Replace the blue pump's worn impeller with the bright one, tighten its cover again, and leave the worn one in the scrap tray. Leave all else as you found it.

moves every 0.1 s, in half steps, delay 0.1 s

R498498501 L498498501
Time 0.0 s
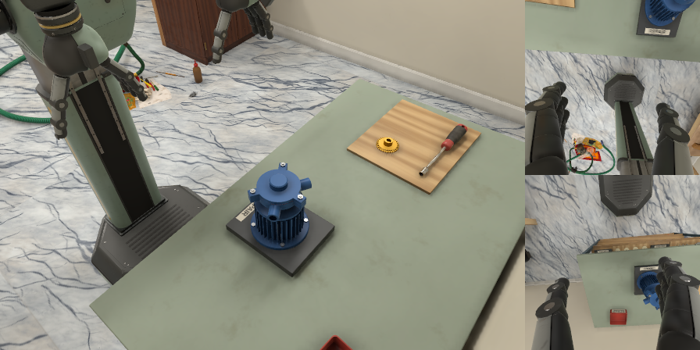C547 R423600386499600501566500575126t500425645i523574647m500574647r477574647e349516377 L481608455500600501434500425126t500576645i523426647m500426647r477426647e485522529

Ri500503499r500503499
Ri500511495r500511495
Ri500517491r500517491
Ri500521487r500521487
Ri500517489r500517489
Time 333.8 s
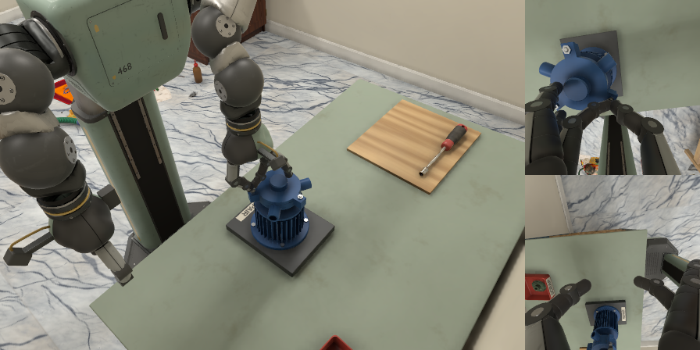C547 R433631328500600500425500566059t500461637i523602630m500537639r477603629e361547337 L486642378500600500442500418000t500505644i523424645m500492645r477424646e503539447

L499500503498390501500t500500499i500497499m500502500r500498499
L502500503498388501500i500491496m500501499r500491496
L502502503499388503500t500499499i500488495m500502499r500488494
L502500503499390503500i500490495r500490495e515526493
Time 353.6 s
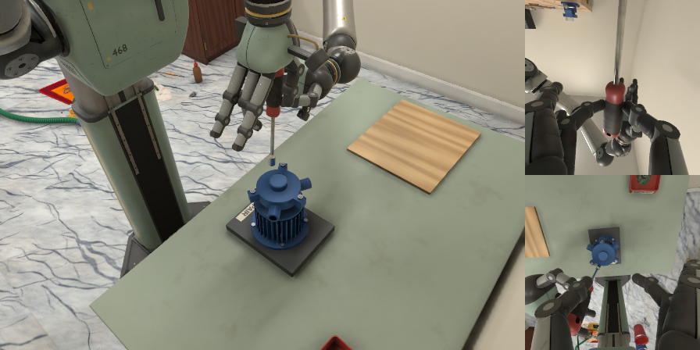C547 R502593375500600499434499425058t500461645i523600631m500537646r477599632e424514376 L500602395435479427575500434021t500523644i523422645m500484646r477422645e540584520

R528500563
R503498560
R479498549
R466498536
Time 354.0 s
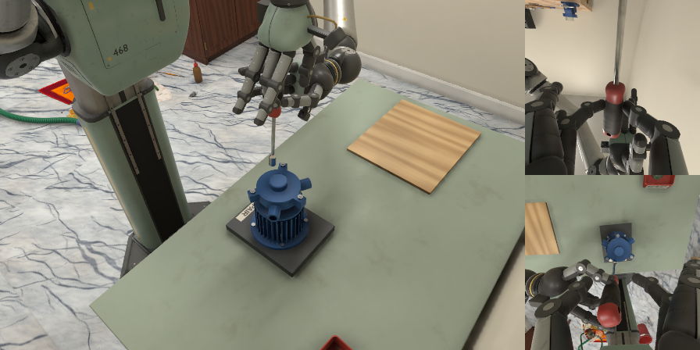C547 R504593388500600499434499425058t500461645i523600631m500537646r477599632e427514380 L500602395436479427575500434021t500523644i523422645m500484646r477422645e540584520

R464498525
R471498521
R481498515
hold
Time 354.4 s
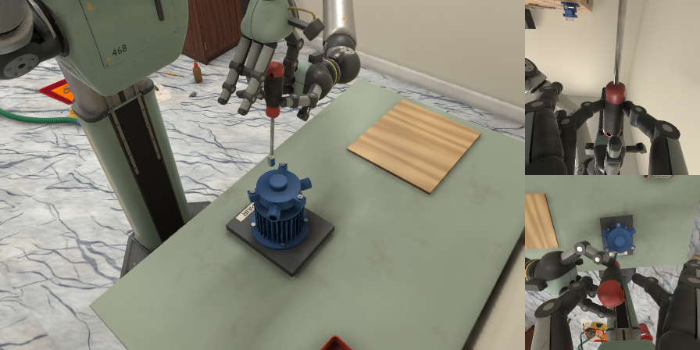C547 R499593392500600499434500425058t500461645i523600631m500537646r477599632e424513377 L500602394436479427575500434021t500523644i523422645m500484646r477422645e540584520

hold
hold
hold
hold
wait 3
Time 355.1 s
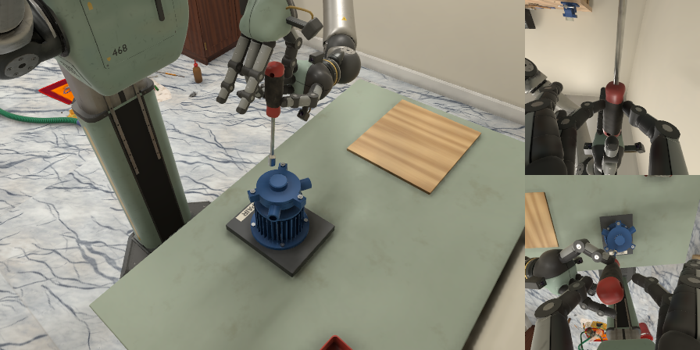C547 R499593392500600499434500425058t500461645i523600631m500537646r477599632e423513377 L500602395436479427575500434021t500523644i523422645m500484646r477422645e540584520

hold
R494500499
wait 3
R499498498t500503500i500502498m500497500r500504497
R501496497t500505500m500495500
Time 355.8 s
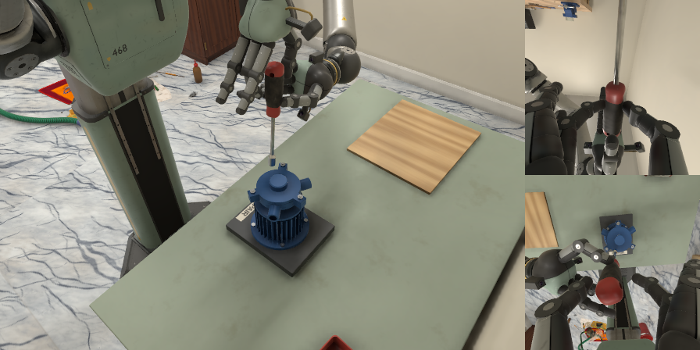C547 R499593392500600499434500425058t500461645i523600631m500537646r477599632e423513377 L500602395436479427575500434021t500523644i523422645m500484646r477422645e540584520

R501496497
R501496497t500505500m500495500
R499498498t500505500i500503497m500495500
Rt500505500m500495500
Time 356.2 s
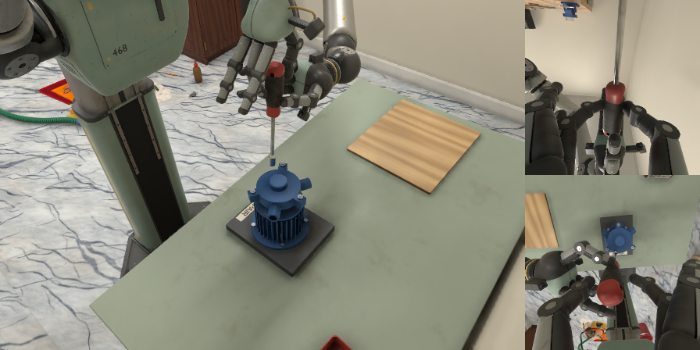C547 R500592391500600499434500425047t500466645i523599632m500531646r477603629e424513378 L500602395436479427575500434021t500523644i523422645m500484646r477422645e540584520

Rt500505500m500495500
Rt500505500m500495500
Rt500505500m500495500
Rt500506500m500495500
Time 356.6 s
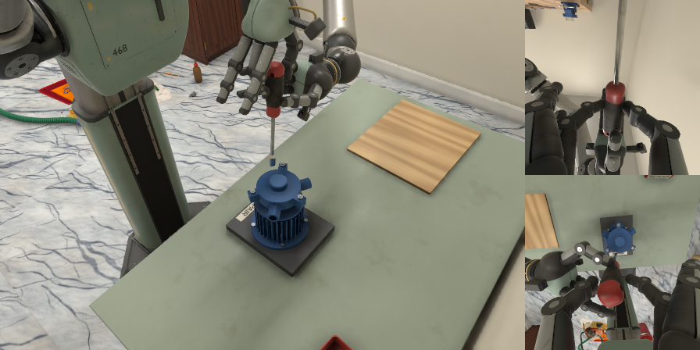C547 R500592391500600499434500425036t500471645i523599632m500525646r477603629e424513378 L500602395436479427575500434021t500523644i523422645m500484646r477422645e540584520

Rt500506500m500495500
Rt500506500m500495500
Rt500500499m500495500
Rt500510497i500503498m500486495r500498502
